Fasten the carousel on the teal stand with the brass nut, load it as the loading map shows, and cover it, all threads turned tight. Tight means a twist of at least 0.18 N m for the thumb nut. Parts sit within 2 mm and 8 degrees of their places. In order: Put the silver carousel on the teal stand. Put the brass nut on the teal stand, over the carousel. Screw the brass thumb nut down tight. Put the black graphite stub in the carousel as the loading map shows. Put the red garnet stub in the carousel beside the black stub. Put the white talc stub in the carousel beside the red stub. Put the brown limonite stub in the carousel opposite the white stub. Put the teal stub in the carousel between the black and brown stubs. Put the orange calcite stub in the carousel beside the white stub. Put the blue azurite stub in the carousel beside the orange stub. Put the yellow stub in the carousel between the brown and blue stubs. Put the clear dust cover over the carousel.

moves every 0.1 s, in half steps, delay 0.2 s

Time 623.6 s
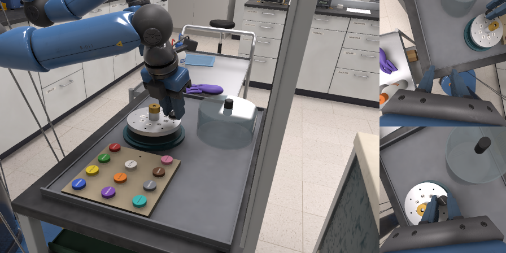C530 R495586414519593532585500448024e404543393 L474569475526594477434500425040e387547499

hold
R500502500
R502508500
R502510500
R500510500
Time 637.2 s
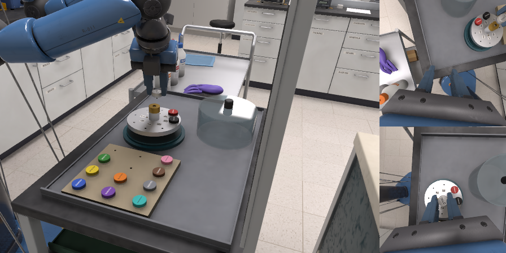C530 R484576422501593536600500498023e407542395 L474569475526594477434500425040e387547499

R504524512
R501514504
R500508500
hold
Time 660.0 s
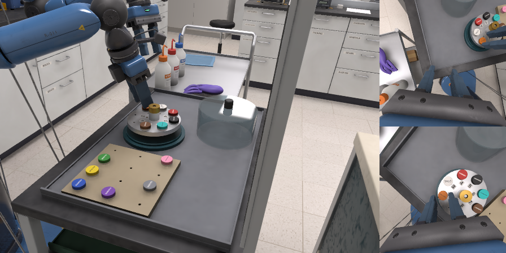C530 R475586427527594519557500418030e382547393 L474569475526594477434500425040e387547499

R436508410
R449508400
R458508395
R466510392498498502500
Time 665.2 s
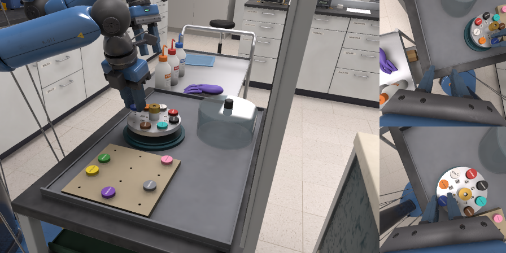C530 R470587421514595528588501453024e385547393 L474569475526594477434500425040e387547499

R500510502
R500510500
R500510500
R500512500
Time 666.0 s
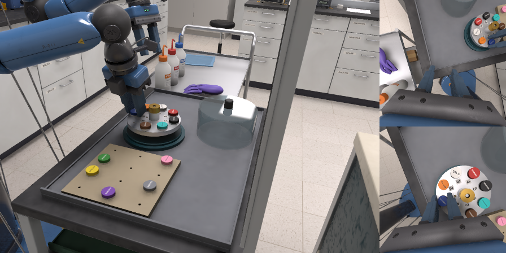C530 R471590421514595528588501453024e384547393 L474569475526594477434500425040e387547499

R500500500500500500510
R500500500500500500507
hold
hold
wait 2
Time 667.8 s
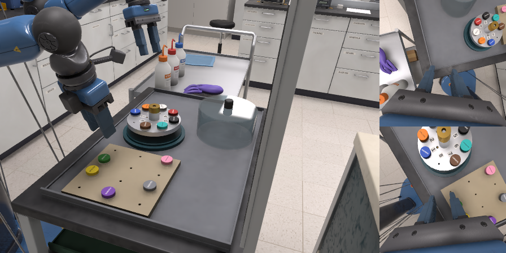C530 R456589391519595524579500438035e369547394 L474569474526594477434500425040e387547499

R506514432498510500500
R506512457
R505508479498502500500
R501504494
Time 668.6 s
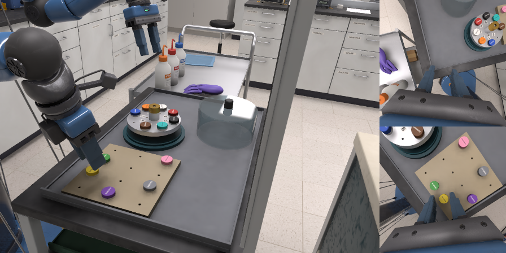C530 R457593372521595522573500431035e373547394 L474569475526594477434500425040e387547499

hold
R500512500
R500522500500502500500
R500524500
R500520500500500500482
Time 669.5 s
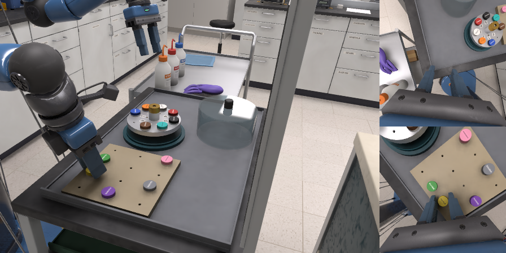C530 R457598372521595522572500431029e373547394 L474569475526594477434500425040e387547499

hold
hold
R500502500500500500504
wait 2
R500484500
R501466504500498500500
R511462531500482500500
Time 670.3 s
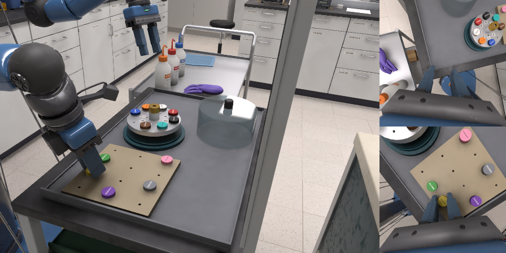C530 R457598372521595522572500431023e373547394 L474569475526594477434500425040e387547499

R521468562500464500500
R531470586500448500500
R535470602502438500500
R539470609502434502500
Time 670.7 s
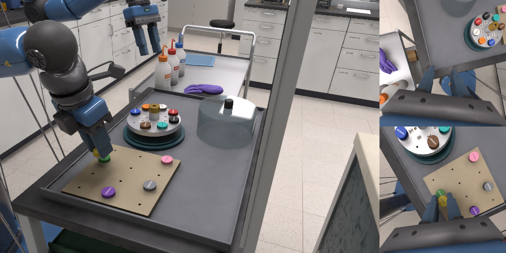C530 R460590381517596525584499445023e375547393 L474569474526594477434500425040e387547499

R538474606500436502500
R531486588502446500500
R522500565502460500500
R512504541502474500500
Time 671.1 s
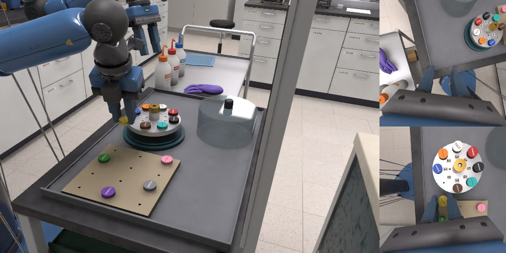C530 R468585404503596529600500490023e387547391 L474569475526594477434500425040e387547499

R507504519502486500500
R503504508
R500506502
hold
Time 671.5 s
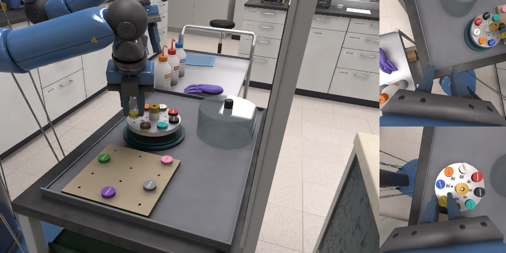C530 R471586412498595530600500507023e394546392 L474569475526594477434500425040e387547499

hold
hold
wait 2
R500504500
R500508500
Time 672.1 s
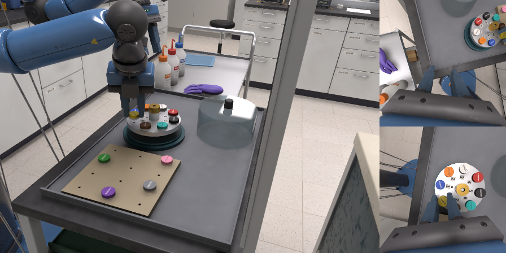C530 R471586412498595530600500507023e394546393 L474569475526594477434500425040e387547499

R498510500
R498510500
R500510500
R500510500
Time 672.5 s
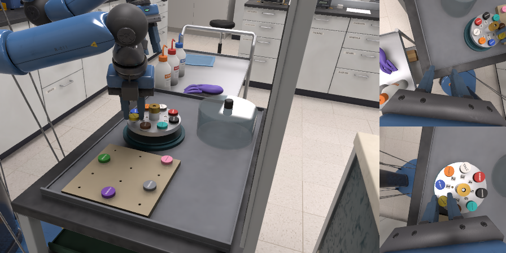C530 R471588412498595530600500507023e393546393 L474569475526594477434500425040e387547499

hold
hold
hold
R500500500500500500510 L509500491500500500508
R500498500500500500507 L521500479500502500500
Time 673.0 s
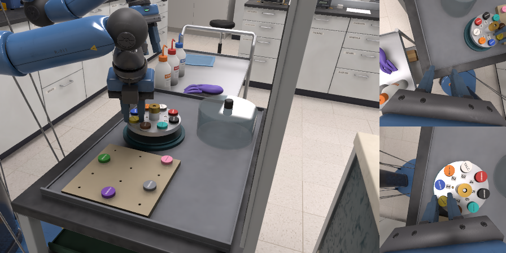C530 R471590412498595530600500507023e393546393 L474569475526594477434500425040e387547499

R500484500 L540502460500506500500
R499468496500504500500 L558502443500508500500
R489464479500522500500 L572502429500508500500
R475466457500546500530 L583504417500510500500
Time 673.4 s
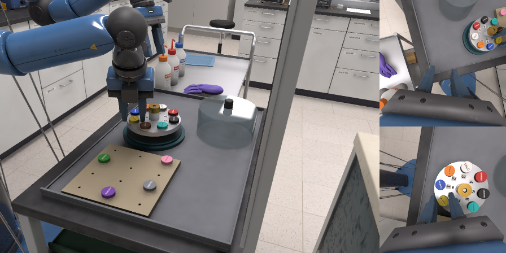C530 R470588412498595530600500507030e393546393 L479569470526594477433500426040e392547498

R460466435502568500500 L586502412500510498500
R452464420504582499500 L586500410500510498500
R446466411502590500500 L584500411500510498500
R446466407502594498500 L586502412498512498500
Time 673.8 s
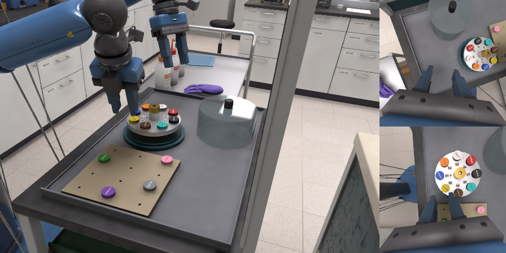C530 R466581403508595530597500475030e384547392 L496570453524594475428500431048e411542490

R448468409502594498500 L588504414498512498500
R451470412500588498500 L585504417498510498500
R456478424500576500500 L571506431498508498500
R467486440500558500500 L551510450500506498500
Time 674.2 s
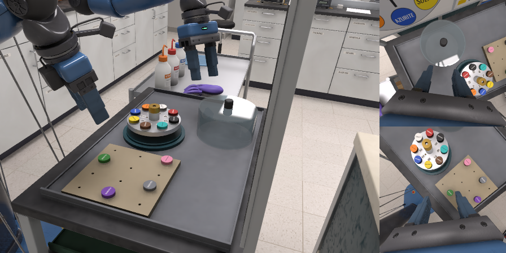C530 R454573384527594520559500419060e368547395 L515571433522594473422500437048e430531480

R478494461500538500500 L530512471
R487498480498520500500 L514510486
R495500493498508500500 L505506495
hold
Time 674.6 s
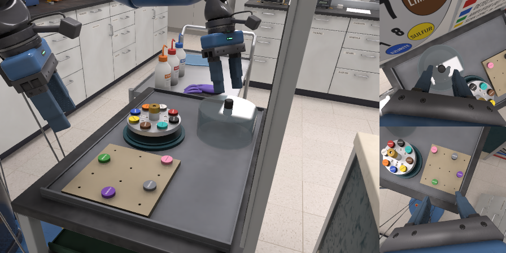C530 R447570370534594507517501402060e361546400 L527573421521594472419500441048e442519472

R500500500
hold
hold
hold
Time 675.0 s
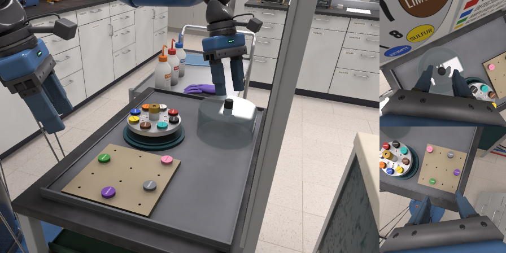C530 R446570369534594505514500401060e361545401 L527574421521594472419500441048e443518471

L502516500498502500500
L502530502
L502532502
L502526500500502500464
L500516500
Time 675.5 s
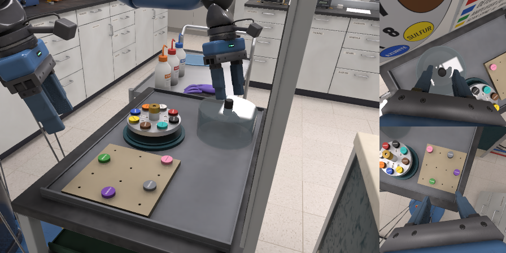C530 R446570369534594505514500401060e361546401 L528577420521593471419500442048e443517471

L500506500
hold
hold
L498500500
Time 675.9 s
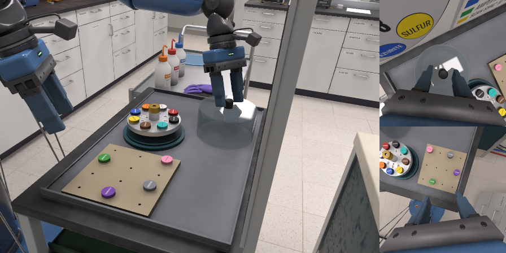C530 R446570369534594505514500401060e361546401 L528581420520593471418500442048e444516471

hold
hold
hold
L500484500
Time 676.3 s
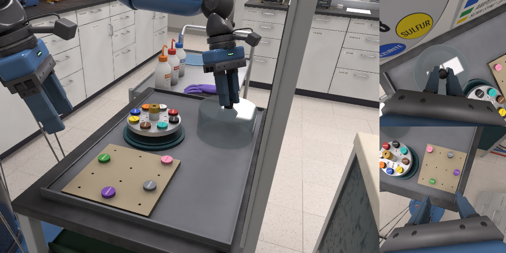C530 R446570369534594505514500401060e361546401 L528581420521593471418500442021e444517471

L498466500
L492438499
L480418499500502498500
L461410496500504498500
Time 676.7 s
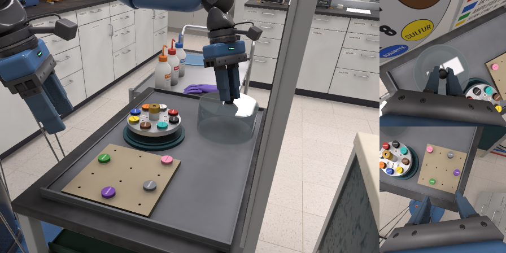C530 R446570369534594505514500401060e361546401 L528576421520593471418500442021e443517471

L445414494500506500500
L428440491500510502500
L411466489500512500500
L399486489500512500500
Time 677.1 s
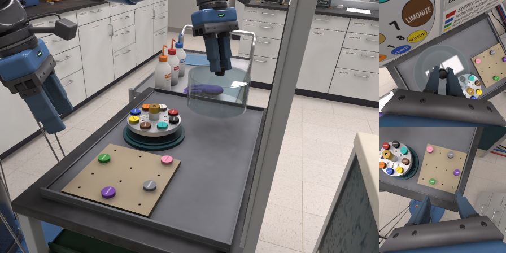C530 R446570369534594505514500401060e361546401 L518558420520593470416500445021e438522472

L391498488498514502500
L393510488498514502500
L402518490500512500500
L426526493500510500500
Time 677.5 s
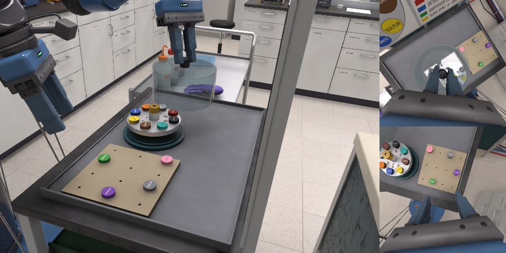C530 R446570369534594505514500401060e361546401 L497556417517593468411500454021e426532474

L455532495
L479528497500504502500
R500500500 L494520499
L500510500
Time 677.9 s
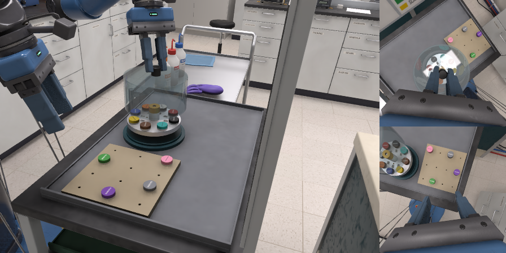C530 R446569369534594505514500401060e361546401 L483562416515593467409500459021e414538477

L498506500
hold
hold
hold
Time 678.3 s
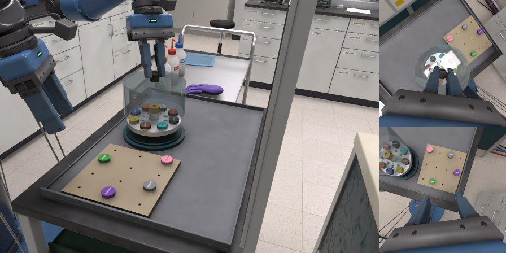C530 R446570369534594505514500401060e361545401 L482565416514593467409499459021e413539478

hold
hold
hold
L500508500
L502518500
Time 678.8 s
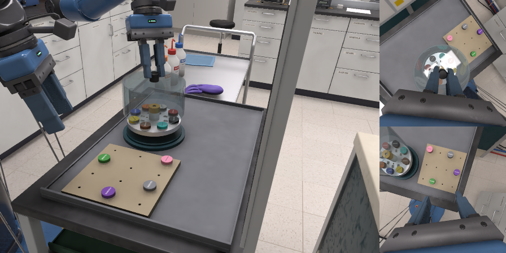C530 R446570369534594505514500401060e361545401 L482565416514593467409500459021e413539478

L502528502
L500534502
L498536500
L498536500
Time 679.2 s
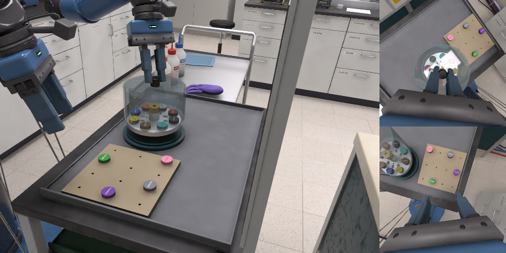C530 R446570369534594505514500401060e361545401 L483569416514593467409499459021e412539479

L500526500
L500518500
L498514500
L498512500
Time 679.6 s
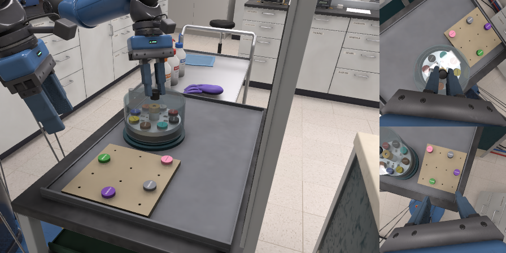C530 R446570369534594505514500401060e361545401 L483576416514593467409499459021e411540480

hold
L500500502
hold
hold
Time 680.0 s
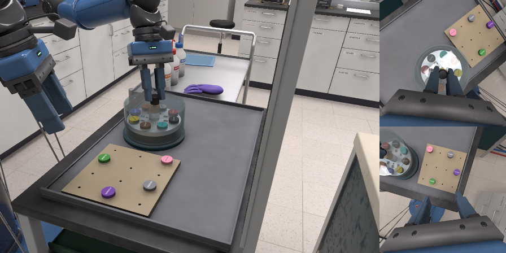C530 R446570369534594505514500401060e361545401 L483579416514593467409500459021e410541480

L500500500500500500519
hold
hold
hold
hold
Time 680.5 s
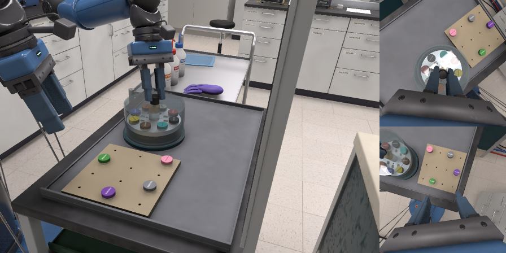C530 R446570369534594505514500401060e361545401 L483579416514593467409500459022e410541480

hold
L500496500
L498482500
L497468505500498500530
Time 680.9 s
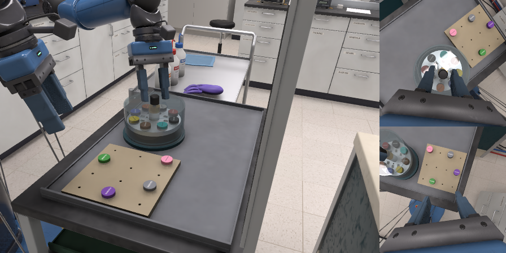C530 R446570369534594505514500401060e361545401 L483579416514593467409499459040e410541480

L493464523500496500500
L486466544500492500500
L480472568500488500500
L478476580500486500500
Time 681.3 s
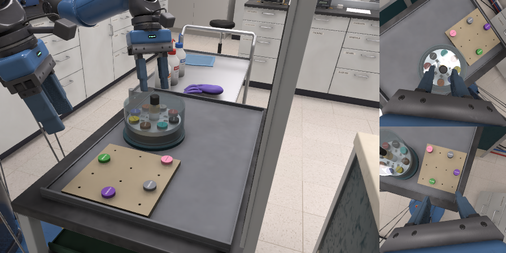C530 R446570369534594505514500401060e361545401 L482572419515593467410500457044e410541481

L477482576500488500500
L481486563500490500500
L488494542502492500500
L493498521
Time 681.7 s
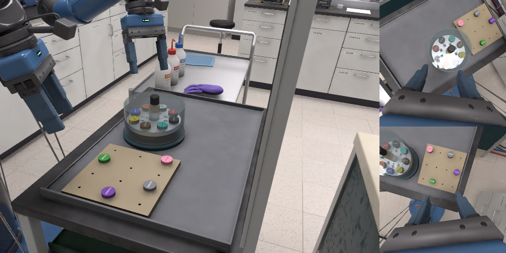C530 R446569369534594505514500401060e361545401 L477568435519593468414500449070e403544488

L497502509
L500500502
hold
hold
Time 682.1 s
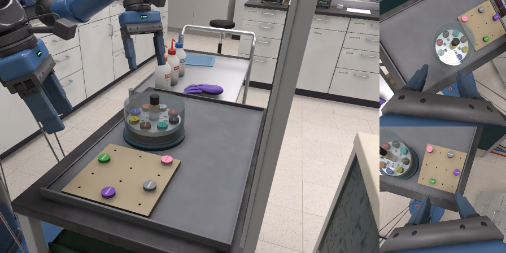C530 R446570369534594505514500401060e361545401 L476567440519593469415500447070e399545491

hold
hold
hold
hold
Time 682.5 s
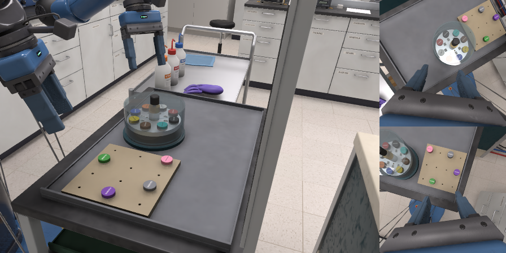C530 R446569369534594505514500401060e361545401 L476567440519593469415500447070e399545491

hold
hold
hold
hold
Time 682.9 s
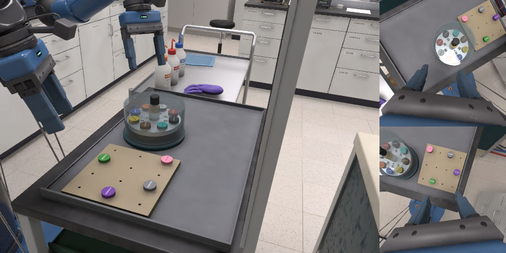C530 R446570369534594505514500401060e361545401 L476567440519593470415500447070e399545491

done
